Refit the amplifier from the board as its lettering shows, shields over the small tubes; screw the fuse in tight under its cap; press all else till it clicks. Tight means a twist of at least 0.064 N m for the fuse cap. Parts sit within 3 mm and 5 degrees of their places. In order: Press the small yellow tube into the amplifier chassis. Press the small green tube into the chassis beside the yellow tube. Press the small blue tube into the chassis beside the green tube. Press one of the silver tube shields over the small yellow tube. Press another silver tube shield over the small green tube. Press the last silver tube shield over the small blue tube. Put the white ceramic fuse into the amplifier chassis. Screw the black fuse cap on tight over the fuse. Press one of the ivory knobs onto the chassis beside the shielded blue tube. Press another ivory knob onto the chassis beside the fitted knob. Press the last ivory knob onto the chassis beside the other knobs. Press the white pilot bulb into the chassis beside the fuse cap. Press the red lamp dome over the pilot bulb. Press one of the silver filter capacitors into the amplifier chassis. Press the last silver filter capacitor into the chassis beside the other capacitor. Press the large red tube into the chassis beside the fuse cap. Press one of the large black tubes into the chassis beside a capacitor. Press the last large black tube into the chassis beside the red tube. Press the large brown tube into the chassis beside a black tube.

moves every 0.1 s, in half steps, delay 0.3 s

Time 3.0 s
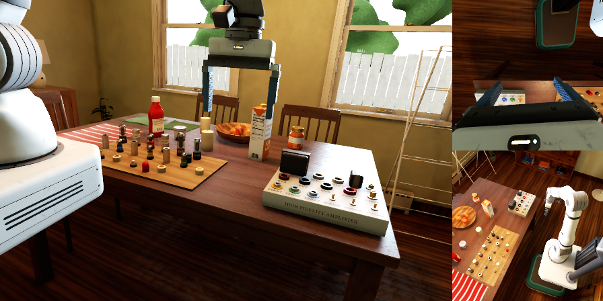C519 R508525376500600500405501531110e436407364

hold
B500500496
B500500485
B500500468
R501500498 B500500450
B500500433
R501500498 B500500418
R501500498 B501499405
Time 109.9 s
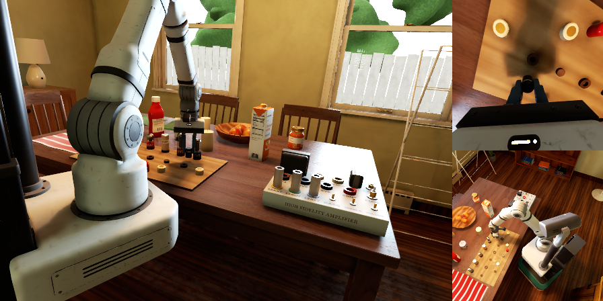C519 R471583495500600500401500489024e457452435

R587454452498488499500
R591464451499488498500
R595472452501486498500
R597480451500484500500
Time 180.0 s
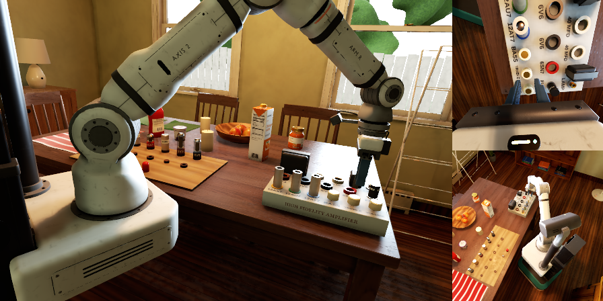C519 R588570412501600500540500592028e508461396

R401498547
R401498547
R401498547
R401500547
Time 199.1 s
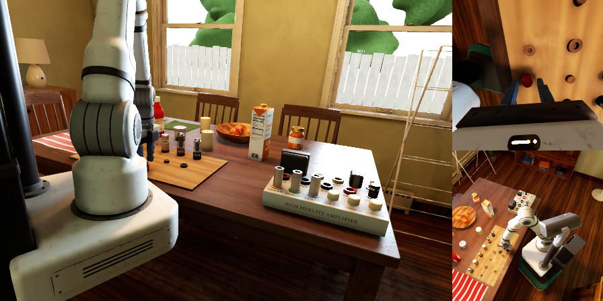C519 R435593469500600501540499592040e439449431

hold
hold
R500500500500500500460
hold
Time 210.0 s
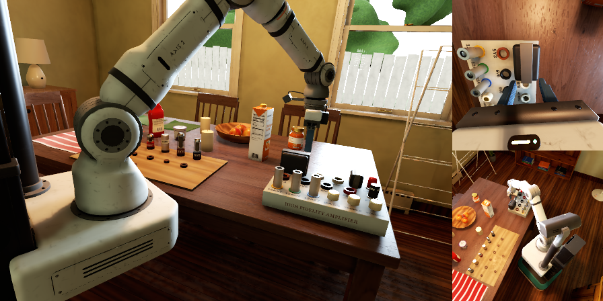C519 R566565460501600500530500595048e498460417

R401498547501492502500
R401500547499492502500
R401500547500492500500
R401500547500492500500
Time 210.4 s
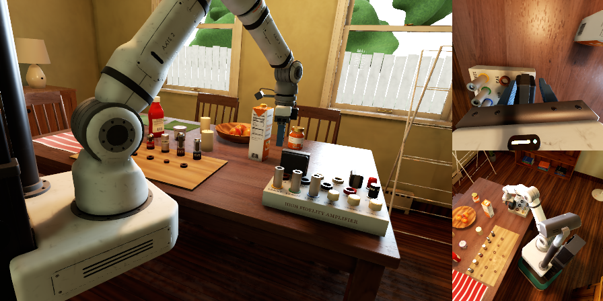C519 R545565470501600500525500597048e487454419

R402498545499490502500
R403500547501490502500
R403498547502492501500
R401500547500492500500
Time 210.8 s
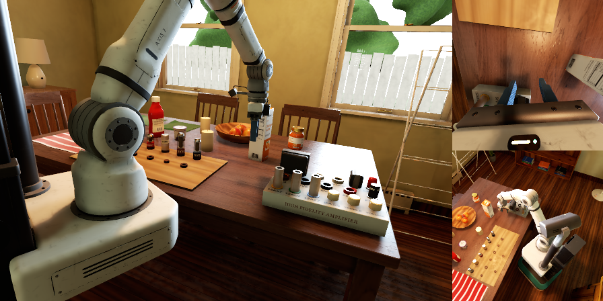C519 R524565480501600500518500598048e477451423

R401500547499492502500
R401500547499492502500
R401500547501492502500
R401500547502490501500
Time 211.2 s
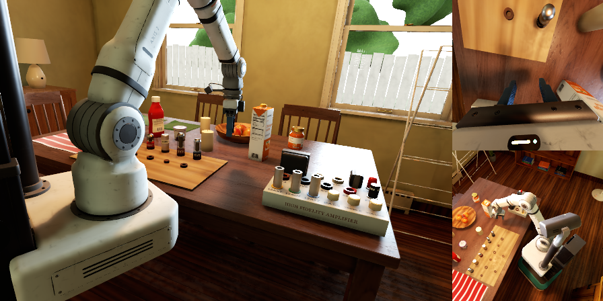C519 R503565491501600500512500599048e467450426

R403500547500490500500
R401500547499492502500
R401500547499492502500
R401502547502492501500
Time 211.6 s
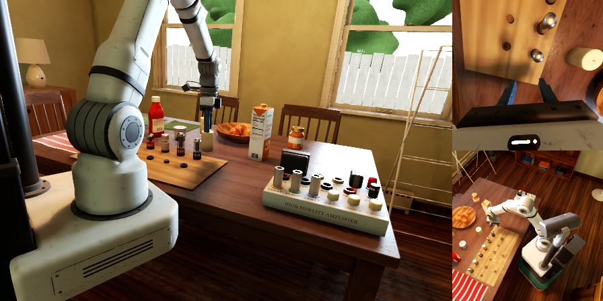C519 R482565501501600500505500600048e459450430

R403502547502492501500
R403502547499492502500
R403502547499494502500
R401504549502494501500
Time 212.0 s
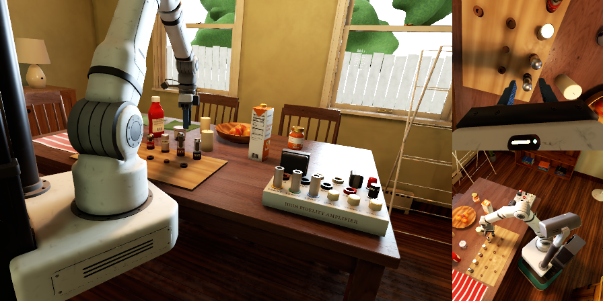C519 R461566511501600501500499600048e450453436

R401504547502494501500
R401506547499494502500
R401506547499494502500
R401508547502494501500
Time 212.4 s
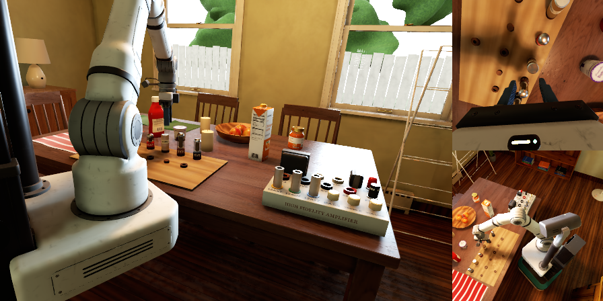C519 R440566521501600501495500600048e441457443

R403510547502494501500
R406514544500494500500
R418522539
R436528531
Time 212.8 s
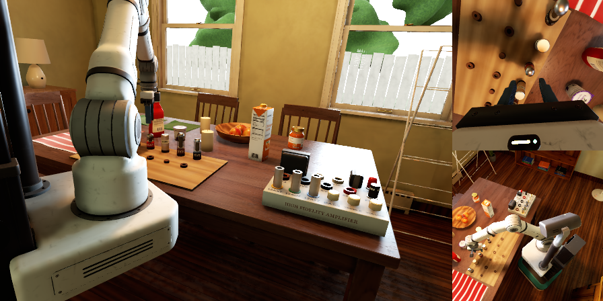C519 R419568532501600501491499600048e431465451

R464530518501500502500
R488528507
R500516500
hold
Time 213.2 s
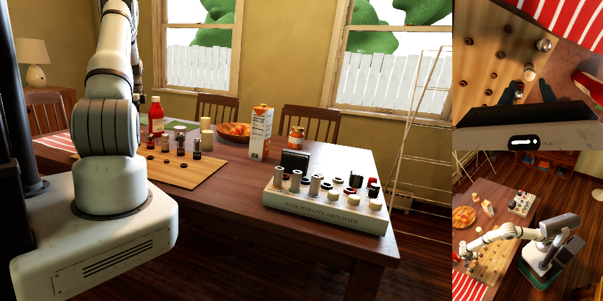C519 R405574538501600500489500599048e424474457

hold
hold
hold
hold
hold
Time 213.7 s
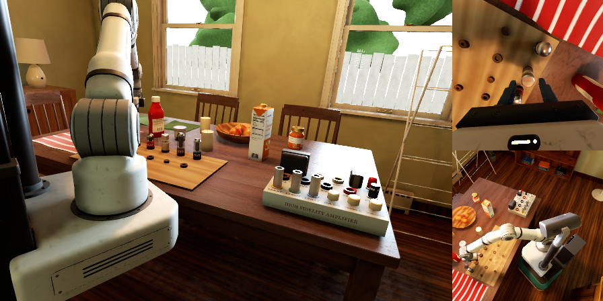C519 R405576538500600501489499599048e424474458

R502510501
R504522501
R503534503
R502538501
R500532500
R500520500
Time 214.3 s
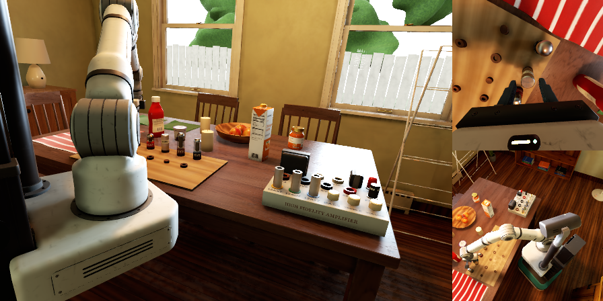C519 R406580539500600501489499599048e424476459

hold
hold
R500500500500500500460
R500500500500500500460
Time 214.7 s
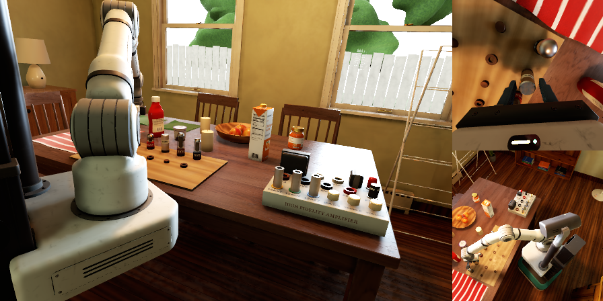C519 R406585539500600501489499599048e424478461

R500500500500500500460
R500500500500500500460
hold
hold
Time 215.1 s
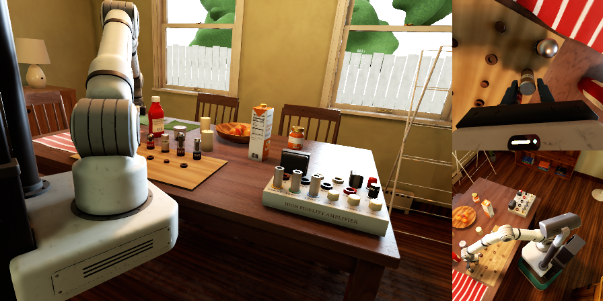C519 R406585539500600501489499599031e424478461

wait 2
R500482500
R500458500
R505428497
R512406495
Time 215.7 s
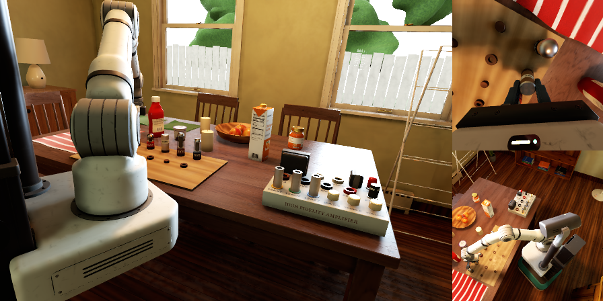C519 R406585539500600500489500599030e424478460

R526396486
R540398480
R559412470
R576428464
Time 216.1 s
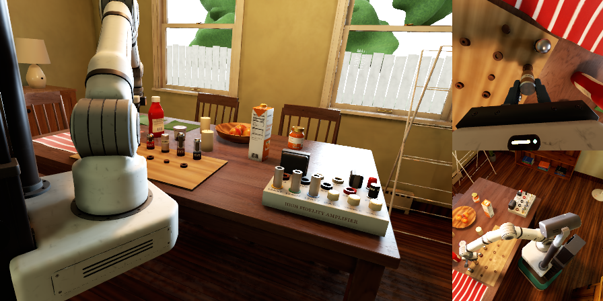C519 R407568538500600501489499599030e427469454

R588446457
R595462452
R599478451
R602488450
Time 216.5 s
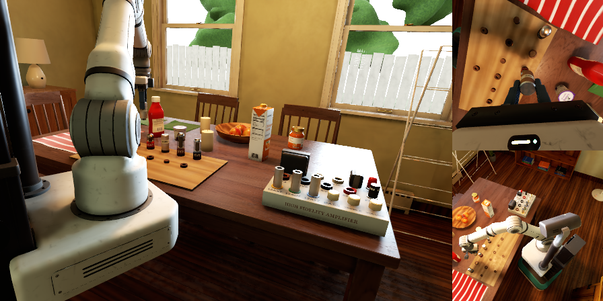C519 R421551531500600501489499599030e435458443

R602494450
R602498450
R602500450
R602500450
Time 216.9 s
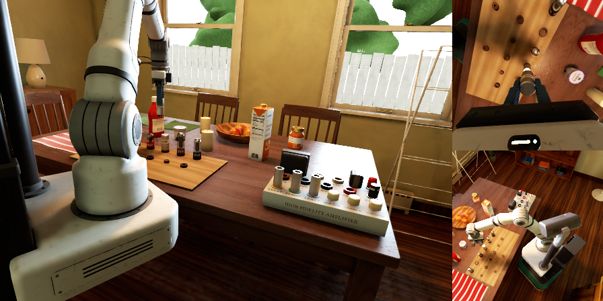C519 R442547520500600501489499599030e444451433

R602498450
R602498450
R602498450
R602500450
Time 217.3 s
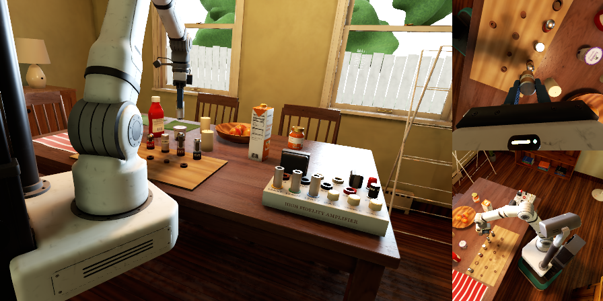C519 R464547510500600501489499599030e452447426

R602500450
R602500450
R602498450
R602498450
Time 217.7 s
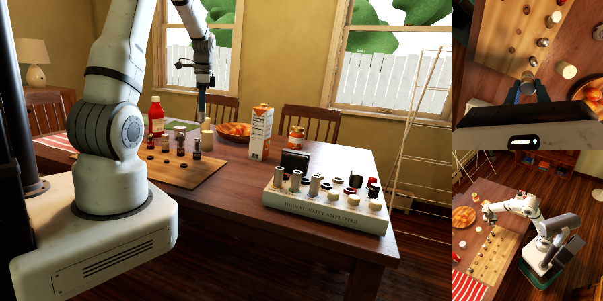C519 R486547499500600501489499599030e459445420

R602500450
R602500450
R604498451
R604498451
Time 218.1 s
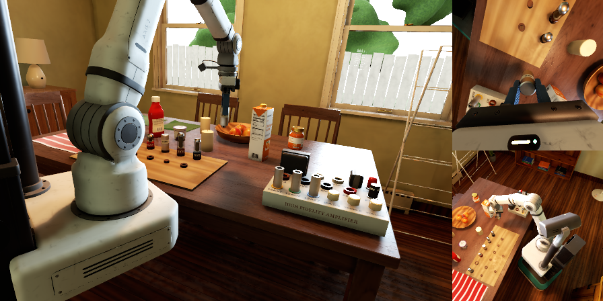C519 R508546488500600501489499599030e466445417

R602500450
R602500450
R601500452
R602500450
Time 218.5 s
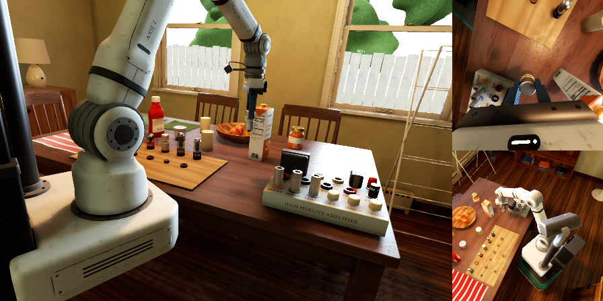C519 R530546477500600500489500599030e475447415

R602500450
R602500450
R602502450
R599510451
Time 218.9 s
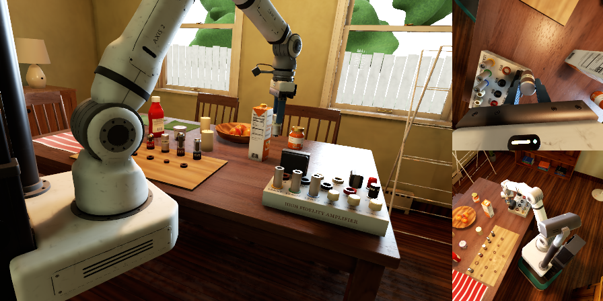C519 R552546466500600500489500599030e486451413

R590534457
R574560463
R547576477
R521578489
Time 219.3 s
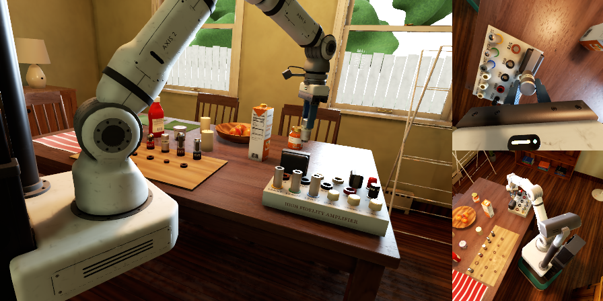C519 R573548455500600500489500599030e499458412

R505560497
R500540500
R500518500
hold
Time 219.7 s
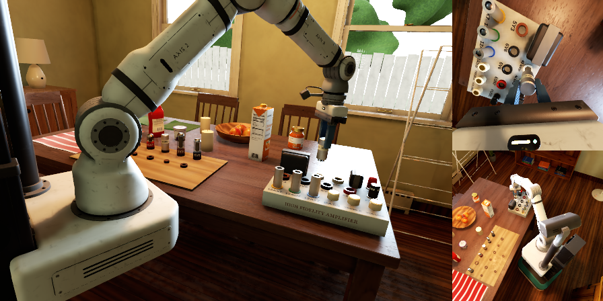C519 R582564451500600500489500599030e507465413

hold
hold
hold
hold
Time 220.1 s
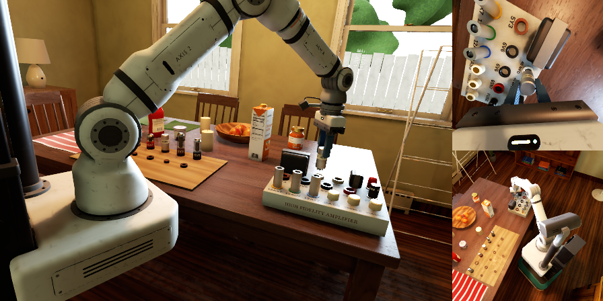C519 R582567451500600500489500599030e508466414

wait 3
R500506500
R499514502
R499518502
R500518500
R500516500
R500514500
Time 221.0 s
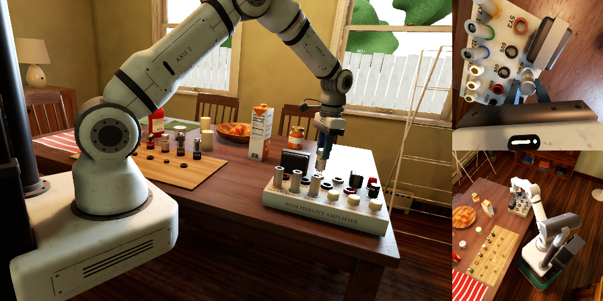C519 R582570451500600500489500599030e509467414

R500514500
R498516499
R500520500
R500524500500500500500
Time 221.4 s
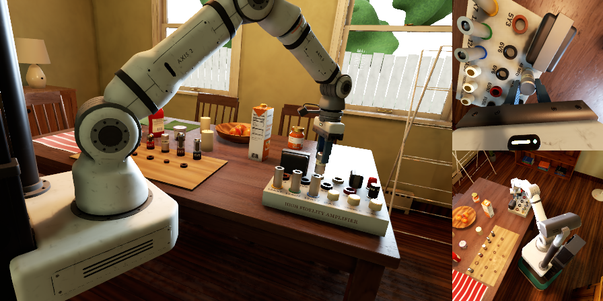C519 R582573451500600500489500599030e510468415

R500526500
R500524500
hold
hold
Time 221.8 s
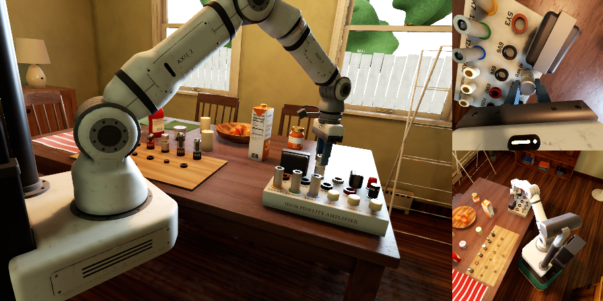C519 R582575451501600500489500599031e510469415

R498508499
R498498499
R498496499
hold
hold
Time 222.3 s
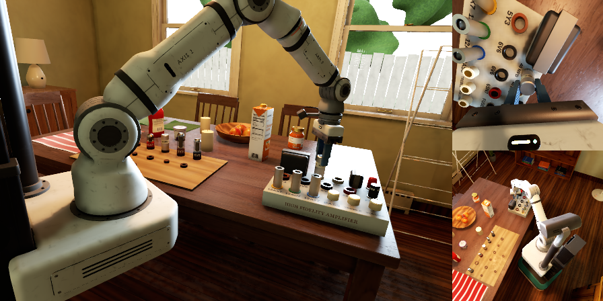C519 R582575451501600500489500599030e510469415

hold
hold
hold
R500500500500500500512
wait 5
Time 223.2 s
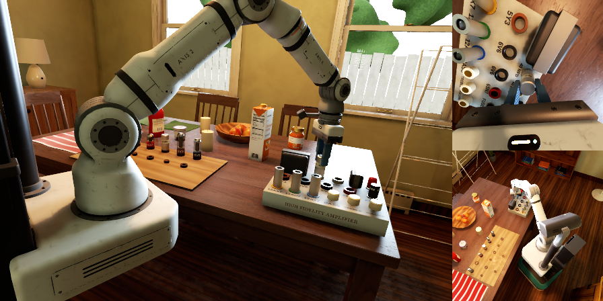C519 R582575451501600500489500599036e510469415

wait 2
R498466499
R493438502500500500505
R467444516
R436472531
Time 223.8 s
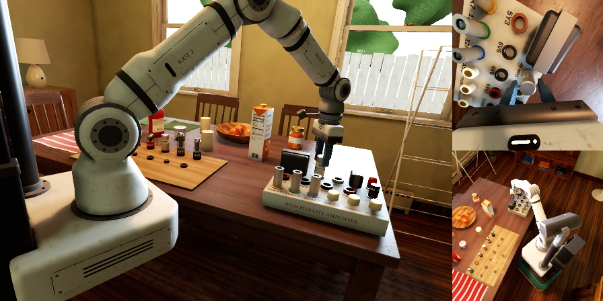C519 R582572451501600500489500599042e509468415

R416486544
R405490548
R401494549
R401496549
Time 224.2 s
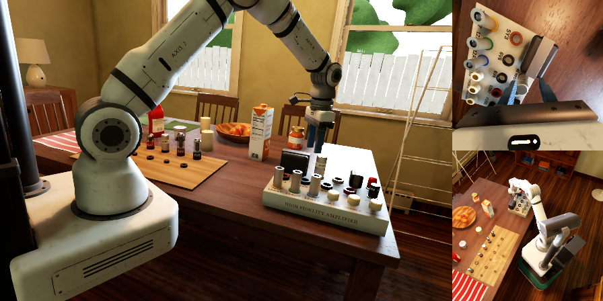C519 R571564457501600500489500599047e500460415

R401498549
R401498549
R402498551
R401498549
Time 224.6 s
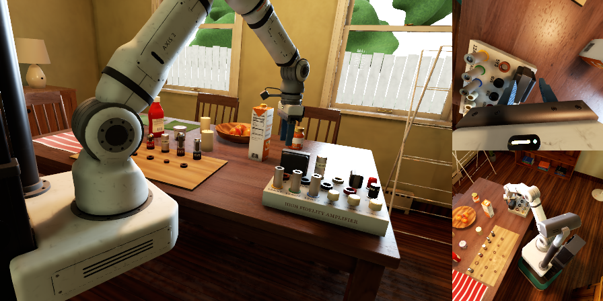C519 R549563468501600500489500599047e488454418

R401498549
R401500549
R403500549
R402500551
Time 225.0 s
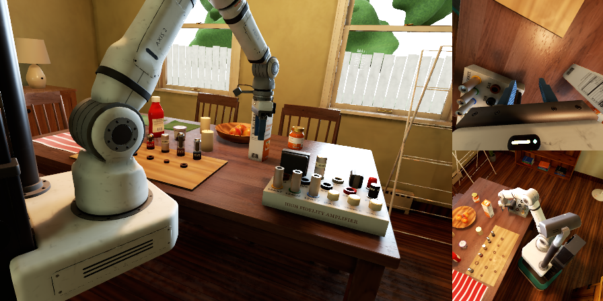C519 R528563479502600500489500599047e478451421

R400498550
R401500549
R403500549
R403500549
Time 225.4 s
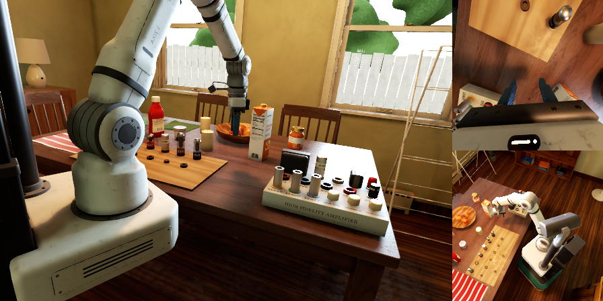C519 R507563489501600500489500599047e468449425

R402502551
R402504551
R401504549
R401506549
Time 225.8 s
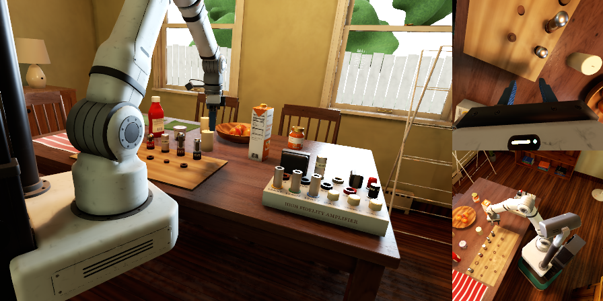C519 R486563500501600500489500599047e460450429

R403508549
R403510549
R403514549
R405520548
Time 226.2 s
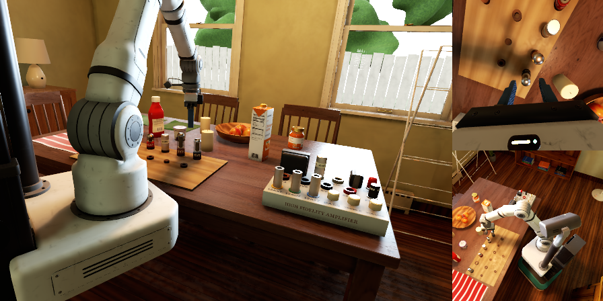C519 R465565511501600500489500599047e452452436

R422530540
R441538530
R469538517
R488532505
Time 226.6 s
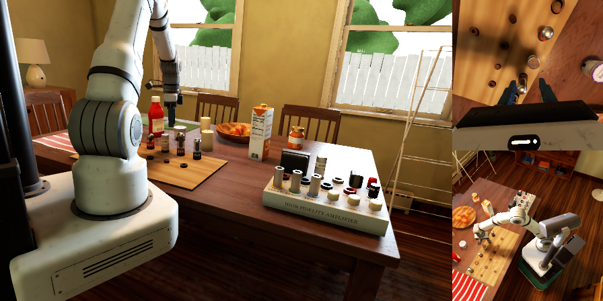C519 R445569521501600500489500599047e444458444

R500516500
hold
hold
hold
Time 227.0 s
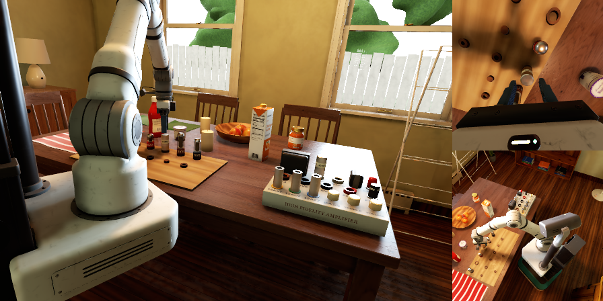C519 R441576523501600500489500599047e442462448

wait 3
R501510498
R502522499
R502534499
R501538498
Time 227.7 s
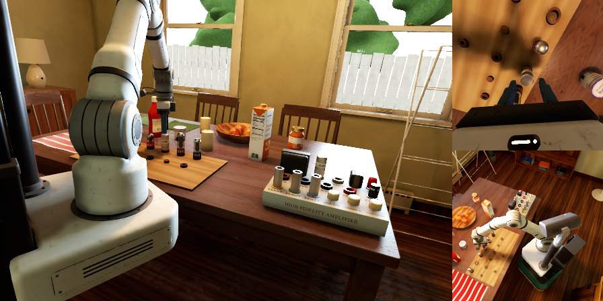C519 R441576523501600501489499599047e442462448

R500532500
R500520500
R500508500
hold
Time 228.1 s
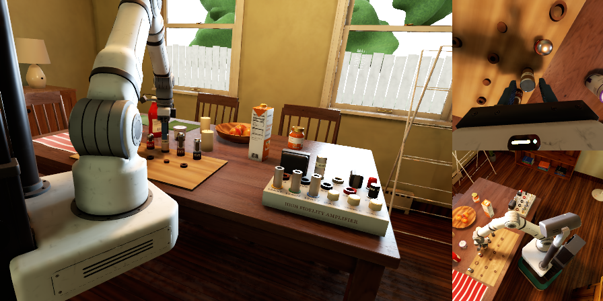C519 R441584523501600500489500599047e442465452

hold
R500500500500500500460
R500500500500500500460
R500500500500500500460
R500500500500500500463
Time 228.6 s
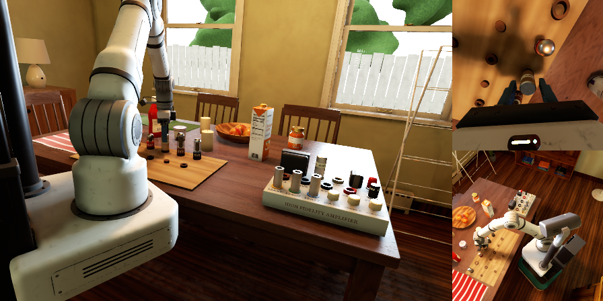C519 R441585523501600501489499599047e442465452

hold
hold
hold
hold
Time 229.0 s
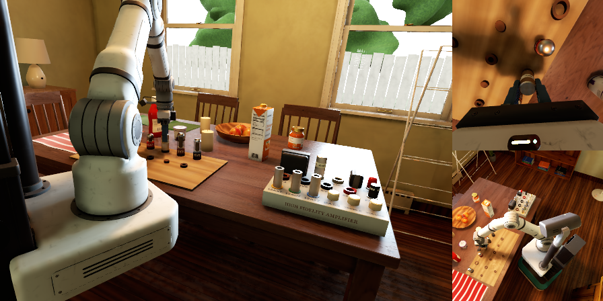C519 R441585523501600501489499599030e442465452

R500482500
R500460500
R504430499
R512408495
R526398486
R543402476
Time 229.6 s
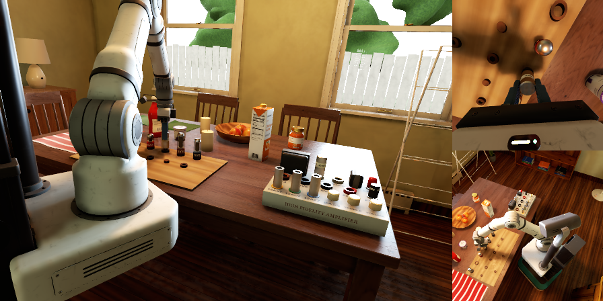C519 R441579523501600501489499599030e442462448

R562418469
R578436462
R588456457
R595470452
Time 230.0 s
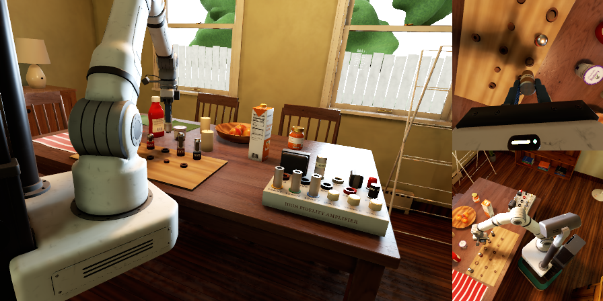C519 R449559519501600501489499599030e446453437

R599484451
R600494450
R600498450
R600500450
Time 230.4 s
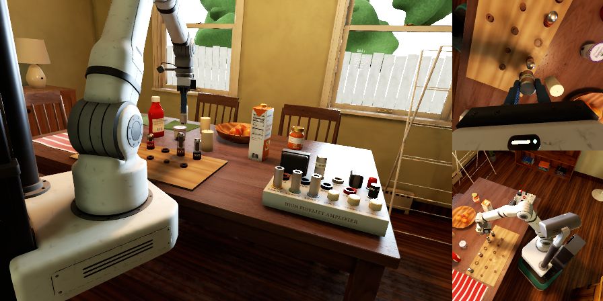C519 R468550510501600501489499599030e453448427

R600500450
R602500450
R601500452
R599500451
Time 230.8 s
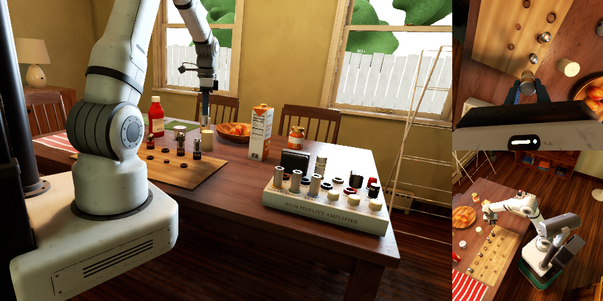C519 R489550499500600501489499599030e460446422

R599500451
R602498450
R602498450
R600500450
